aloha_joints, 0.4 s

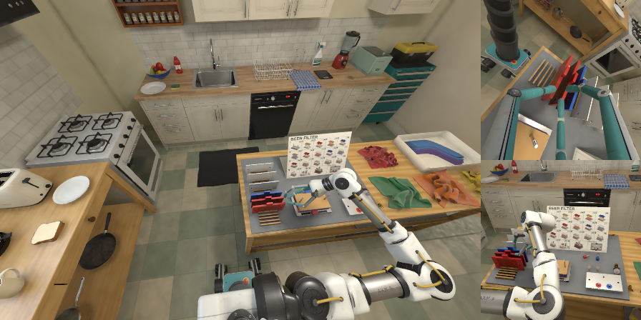R joints 104 95 -88 123 129 -76 23, 416 -311 183, 9 66 -75, 99 3 14, 25, tips 0 -19 199, 16 9 199, -16 10 199. Torso joints 337. Base. Camera 89 -20 995, 60 -6 -79, -11 -99 -1
[1.808, 1.650, -1.534, 2.140, 2.259, -1.332, 0.404, 0.14, 0.000, -0.019, 0.199, 0.016, 0.009, 0.199, -0.016, 0.010, 0.199, 0.337, 0.000, 0.000, 0.000]

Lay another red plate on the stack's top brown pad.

[1.746, 1.552, -1.566, 2.132, 2.256, -1.275, 0.523, 0.14, 0.000, -0.019, 0.199, 0.016, 0.010, 0.199, -0.016, 0.009, 0.199, 0.337, 0.000, 0.000, 0.000]
